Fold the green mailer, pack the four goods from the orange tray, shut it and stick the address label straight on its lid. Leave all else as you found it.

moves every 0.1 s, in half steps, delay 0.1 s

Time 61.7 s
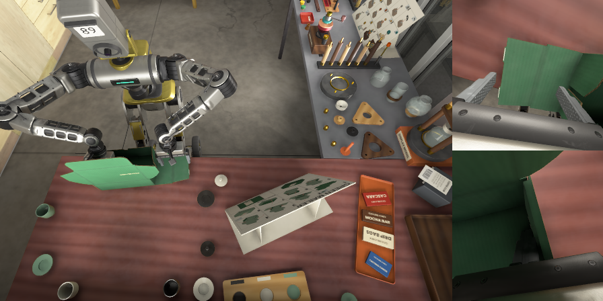C563 R354750347492589455401490497000e294670378 L438744359500600492400500492110e494662398

L497552500e497538484
L496518498502500499500
hold
hold
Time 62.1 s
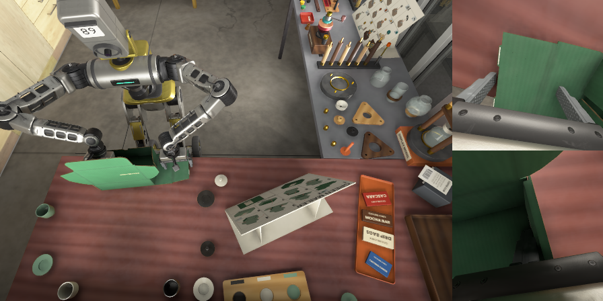C563 R354750347492589455401490497000e294670378 L438751359500600495400500492110e494667396

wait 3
L499500496
hold
hold
L499502498
hold
L496502498
L493502498
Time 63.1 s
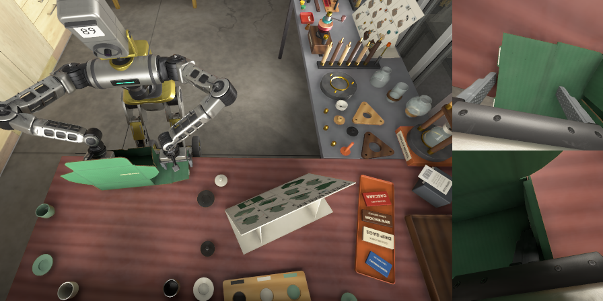C563 R354750347492589455401490497000e294670378 L438751359500600495400500492110e494667396

L489496496500498500500
L487488497
L485476497500500500496
L477464498
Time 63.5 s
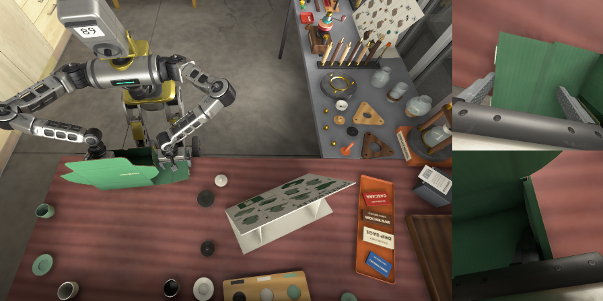C563 R354750347492589455401490497000e294670378 L436749359501600494400500491110e492665395

L469464497501500502495
L463474496
L459492495500500503503
L459512495
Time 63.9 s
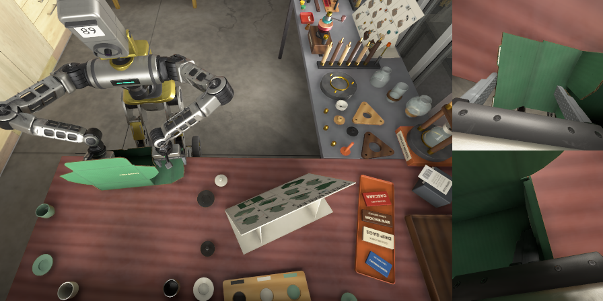C563 R354750347492589455401490497000e293670378 L431742358502600495400501491102e488662393

L466526497500500503504
L472532497e479508481
L479528499503502500490
L488522502503502495490
